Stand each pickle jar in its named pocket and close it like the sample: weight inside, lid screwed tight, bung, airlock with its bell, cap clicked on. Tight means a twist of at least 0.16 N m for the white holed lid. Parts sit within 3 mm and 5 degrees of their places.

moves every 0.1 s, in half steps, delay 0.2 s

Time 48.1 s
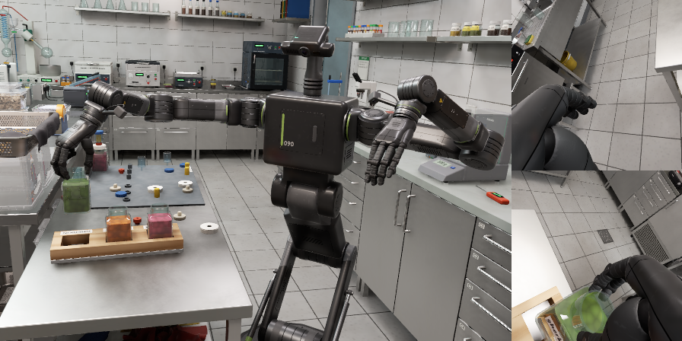C515 R384587547498600503434501425044t514517624i523576625m506577626r489543556l478542551e421553639 L579567515500600500566500575096t515512623i521394624m504394625r487393622l472396602e659558560

R501548491
R501522496
R501502502
hold
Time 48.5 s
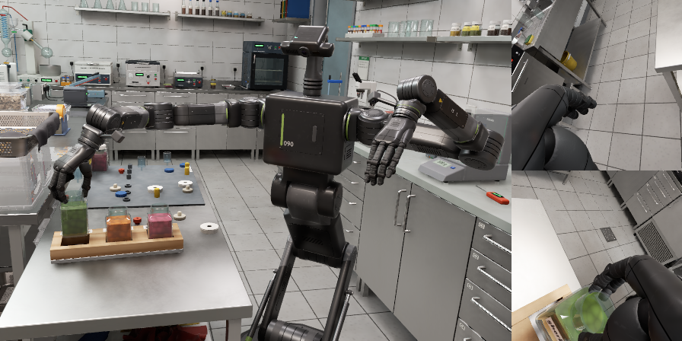C515 R383601544499600503434502425044t513517624i523575625m506577626r489543556l478542551e421559637 L579567515500600500566500575096t515512623i521394624m504394625r487393622l472396602e659558560

hold
Rt506545483i498476493m500475490
hold
hold
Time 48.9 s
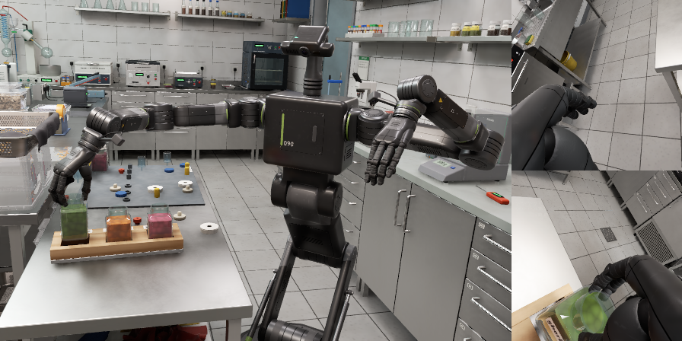C515 R383603544498600503434501425044t513517624i523575625m506577626r489543556l478542551e421559637 L579567516500600500566500575096t515512623i521394624m504394625r487393622l472396602e659558560

hold
R504492501
hold
Rt507545482
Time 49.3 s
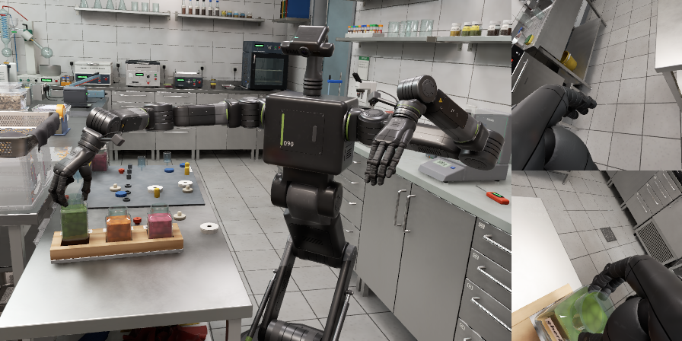C515 R383603544498600503434501425044t513517624i525575625m507577626r489543556l478542551e421559637 L579567515500600500566500575096t515512623i521394624m504394625r487393622l472396602e659558560

hold
hold
R499500502499506498500
R497506503498510499500
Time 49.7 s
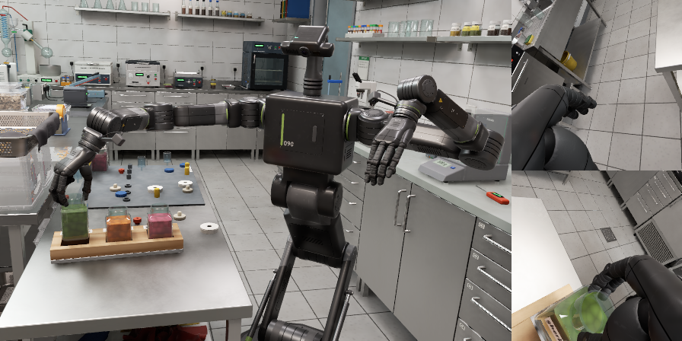C515 R383602544498600503434501425044t514517624i525575625m507576626r489543556l478542551e422559637 L579567515500600500566500575096t515512623i521394624m504394625r487393622l472396602e659558560

R497510503
R501506502
R501504502
R502506501500500500500t507546482
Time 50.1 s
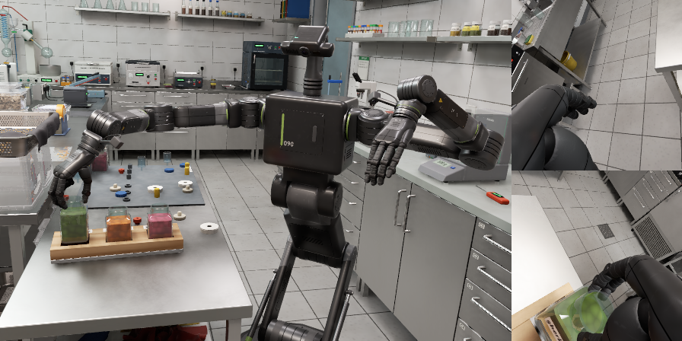C515 R383605544499600502430501428044t514517624i525575625m507576626r489543556l478542551e422560637 L579567515500600500566500575096t515512623i521394624m504394625r487393622l472396602e659558560

R501512504
R503518503
R501522502
R501522502
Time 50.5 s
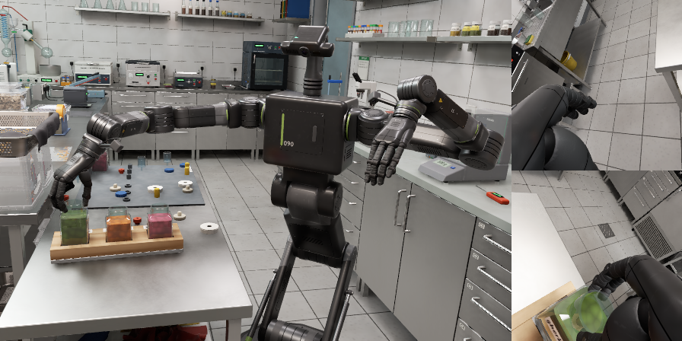C515 R383607544499600502430501428044t515517624i525575625m507576625r489543556l478542551e422561637 L579567515500600500566500575096t515512623i521394624m504394625r487393622l472396602e659558560

R501518502
R502512501
R502504501
hold
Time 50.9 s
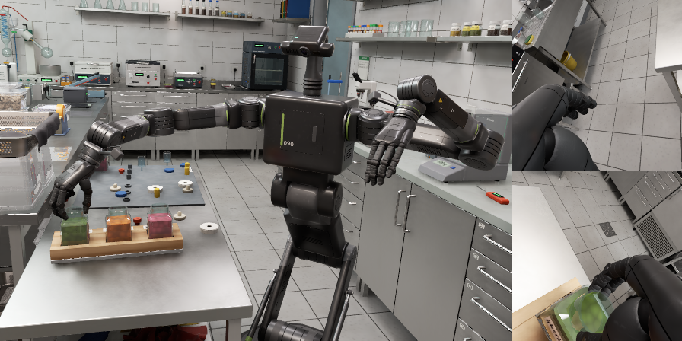C515 R383612544499600502430501428044t515517624i525575625m507576625r489543556l478542551e422563637 L579567515500600500566500575096t515512623i521394624m504394625r487393622l472396602e659558560

hold
R501498502t503525494i498488497m499487496
Rt501500500i500499500m500499500
Rt500499500i500501500m500501500
Rt500499500i500501500m500501500
Rt500499500i500502500m500502500
Rt500499500i500502500m500502500
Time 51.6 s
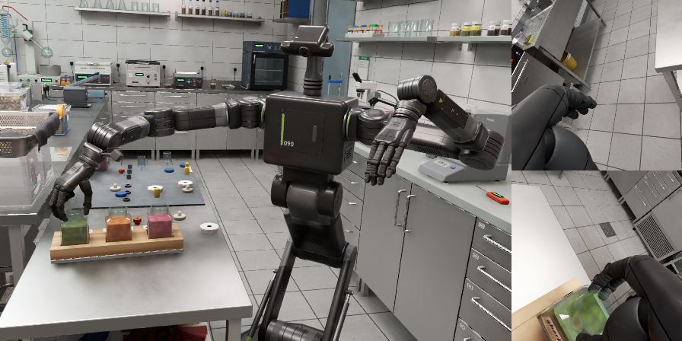C515 R382613544499600502430501428048t515514624i525577625m507578626r489543556l478542551e422564636 L579567515500600500566500575096t515512623i521394624m504394625r487393622l472396602e659558560

Rt501493500i500508500m500508500r500498504l500499502
Rt500490500i499512500m500512500r500499503l501498505
Rt500492500m500509500r500498507l500499504
Ri499503500m500503500r500500504
Rt500499500r500500503l500500502
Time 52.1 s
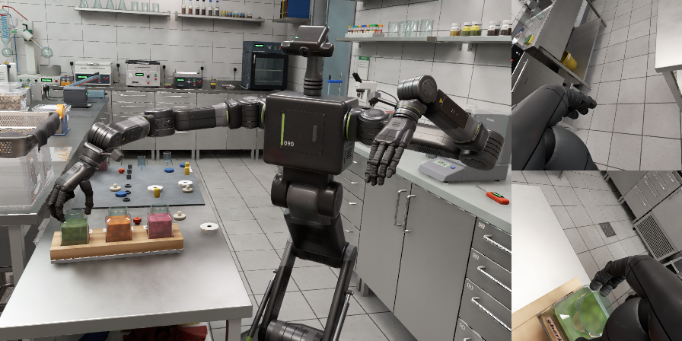C515 R383613544499600502430501428059t515510624i525583626m507584626r490542558l478541552e422564636 L580568515500600500566500575096t515512623i521394624m504394625r487393622l472396602e659558559

Rm499499500r500500502
Rt500501500r500500502l501500502
Rr500500502
Rl500500502
Rr500499501
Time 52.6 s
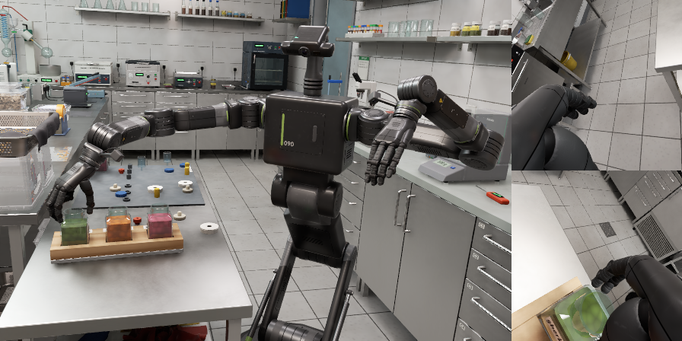C515 R383613544499600502430501428070t515504624i524589626m506589626r490541565l478540558e422564636 L579568515500600500566500575096t515512623i521394624m504394625r487393622l472396602e659558559

Rl500499501
Rr500499501
R501490502
R501478502l501500500
R501458502
R501438502
R502440501
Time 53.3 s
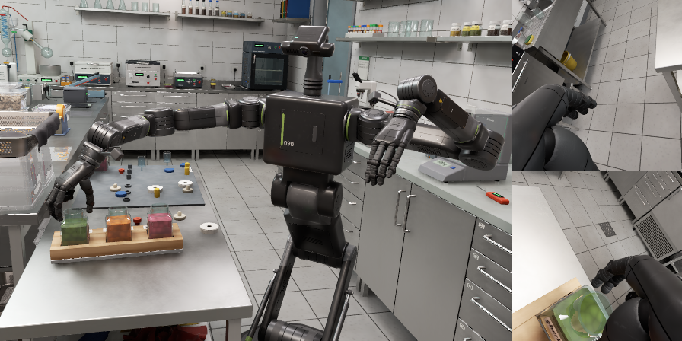C515 R383612544499600502430501428069t515505624i524589626m506589626r490540566l478539559e422563636 L579568515500600500566500575096t515512623i521394624m504394625r487393622l472396602e659558559

R503464503
hold
hold
hold
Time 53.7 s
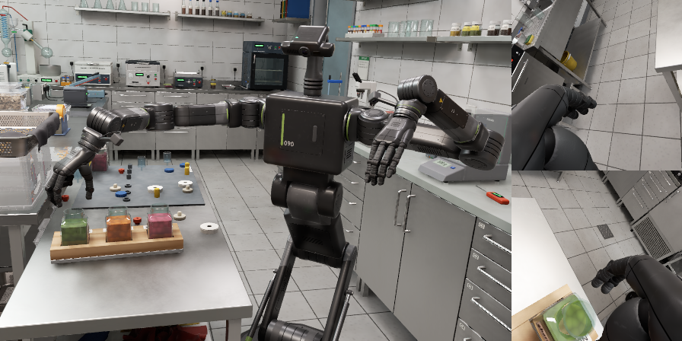C515 R383602544499600502430501428069t515505624i524589626m506589626r490540566l479539559e422559636 L580567515500600500566500575096t515512623i521394624m504394625r487393622l472396602e659558560

R501498502
hold
R501498502
R499498502
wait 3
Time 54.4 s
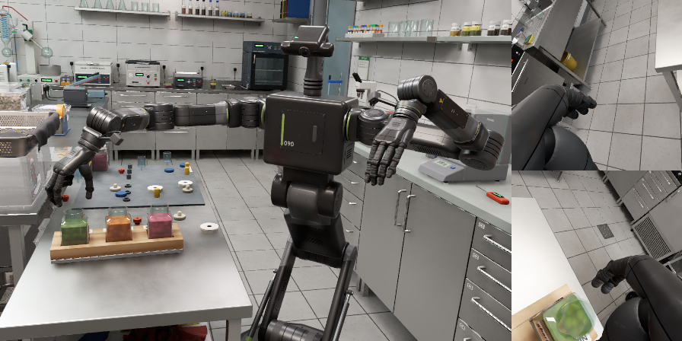C515 R383602544499600502430501428069t515505624i524589626m506589626r490540566l479539559e422559636 L580568515500600500566500575096t515512623i521394624m504394625r487393622l472396602e659558559

R520484519t500505500i500495500m500495500
R541470538t500511500i500489500m500489500
R560460559t500511500i500489500m500488500
R572464572498498499500t500511500i500488500m500488500
R583474579t500510500i500495500m500494500
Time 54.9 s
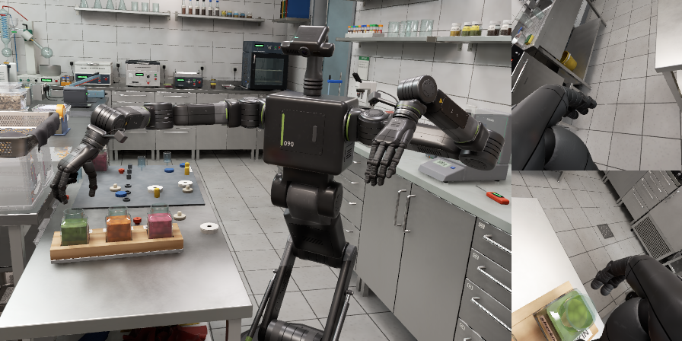C515 R386600547499600502430501428059t515510625i524583626m506584626r490540566l479539559e420558641 L579568515500600500566500575096t515512623i521394624m504394625r487393622l472396602e659558560

R585488579499498498500t500502500i500494500m500494500
R585504579499498498500t500503500i500497500
R582518575499496498500t500503499i500497499m500496499
R571526566t501515497i499493498m500493497r500501498l500500498
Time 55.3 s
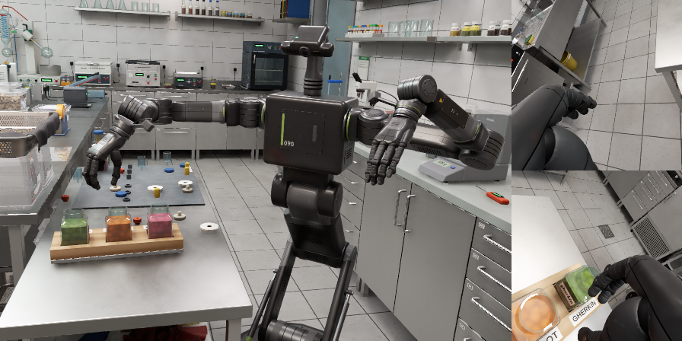C515 R401595561499600501431500428036t515521625i524573626m506573626r490540566l479539559e417557657 L580567516500600500566500575096t515512623i521394624m504394625r487393622l472396602e659558559

R556528554t500502500i500499500m500499499r500501500l501500500
R533518532t500497501i500502501m500503501l500500501
Rr500500501
R502500501499500498500
